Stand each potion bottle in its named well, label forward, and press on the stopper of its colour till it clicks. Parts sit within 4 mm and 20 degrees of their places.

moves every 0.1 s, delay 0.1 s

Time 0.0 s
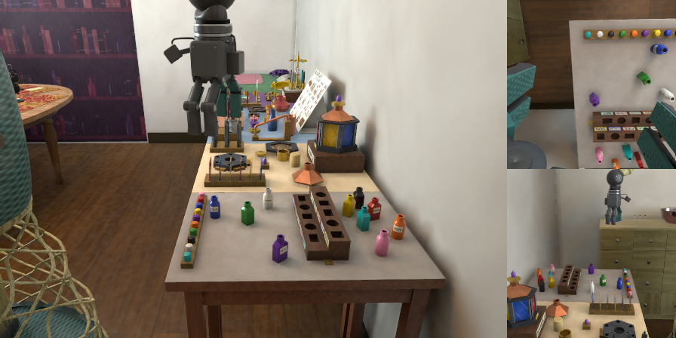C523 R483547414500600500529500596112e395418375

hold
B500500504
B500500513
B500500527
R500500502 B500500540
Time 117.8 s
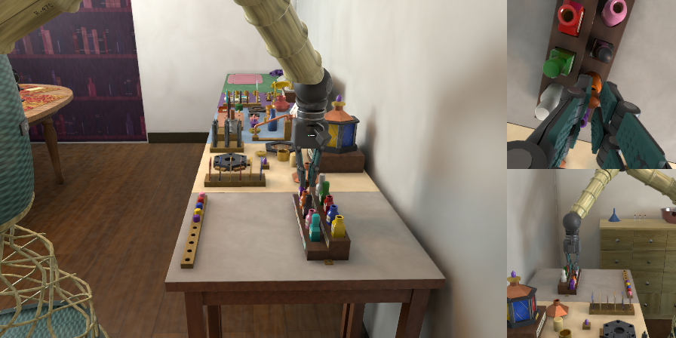C523 R534595464500600500400500498012e474467386

R500508500
R500509500
R500510500
R499512500
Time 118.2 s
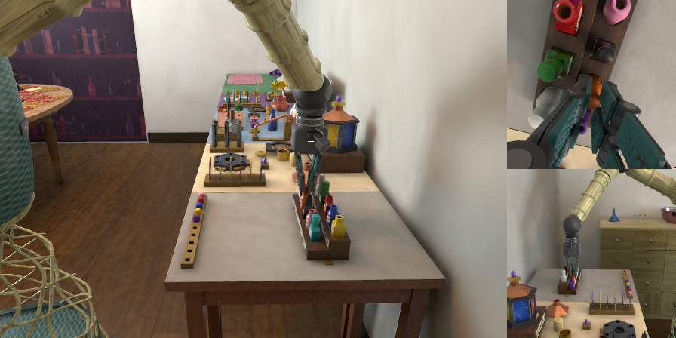C523 R534598464500600500400500498012e475468388

R499516500
R499520500
R499522500
R499523501e506514502
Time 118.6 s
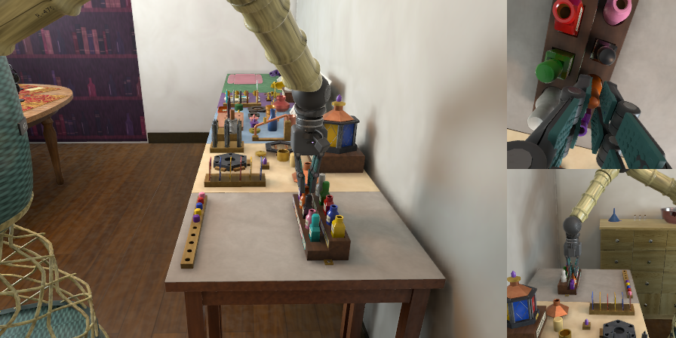C523 R534599464501600500400501498012e476469388

Re506514502
R499523501
hold
R499521501
R499512501
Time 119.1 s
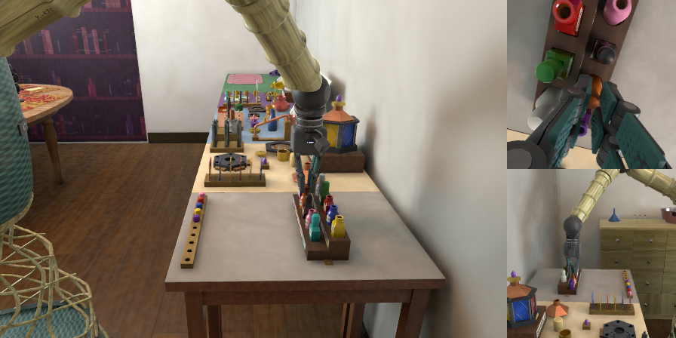C523 R534599464501600500400501498012e476469388

R499503501
R499500501500500501500
R499500500
hold
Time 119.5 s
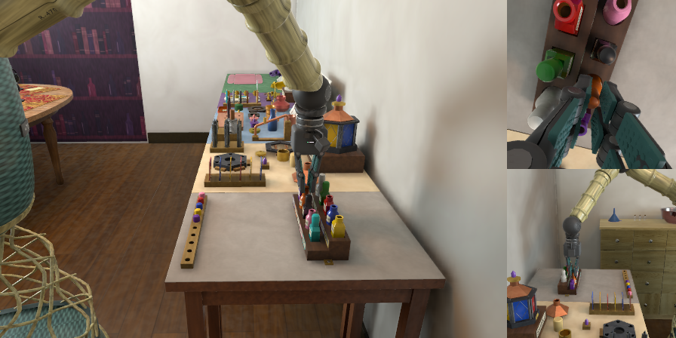C523 R534599464500600499400500498012e475468388

hold
R499500501500500501516
hold
hold
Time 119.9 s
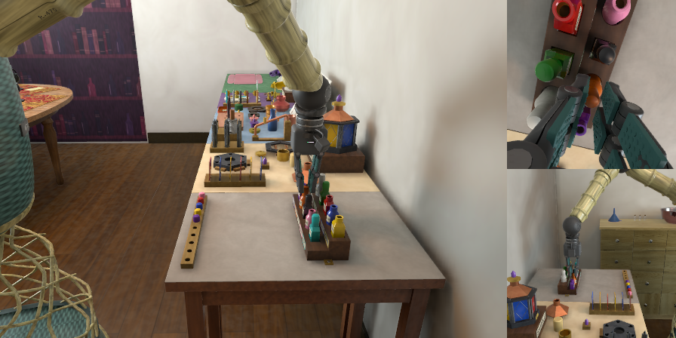C523 R533599464500600499400500498026e475469388

hold
R500495500
R500486500
R497481499e495490492
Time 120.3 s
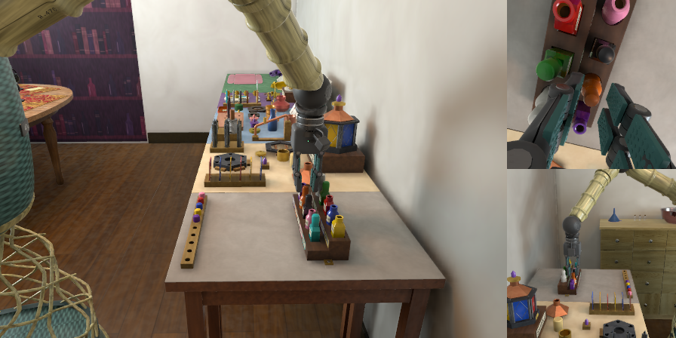C523 R533597464499600499400499498028e475468388

R492482499e494489491
R484488497
R473496495500500500500
R462502493
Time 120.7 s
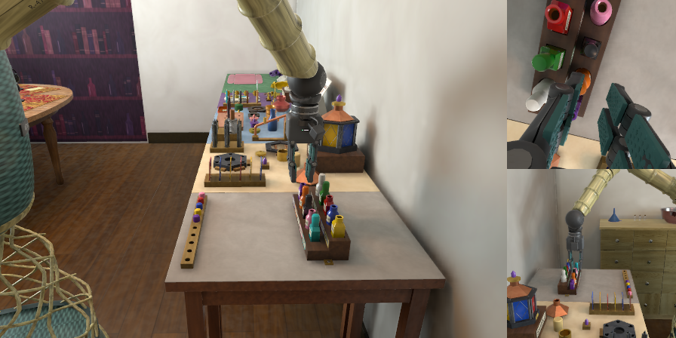C523 R528591463500600500400500498028e472463385

R452506491
R447509490e487480495
R444511490
R443512490
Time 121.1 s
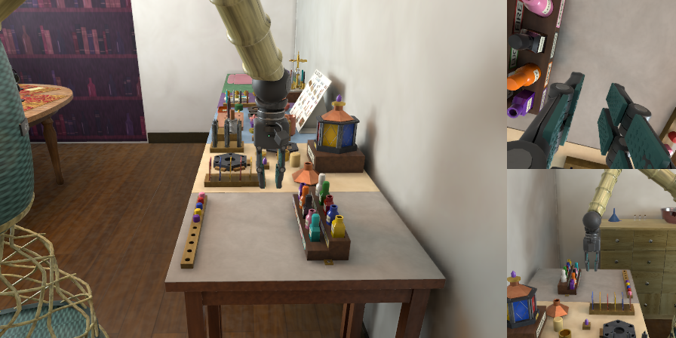C523 R507594459500600500400500498028e467454383

R443513490500500501500
R444513490e487484511
R445514489e487485516
R450513491e486486522
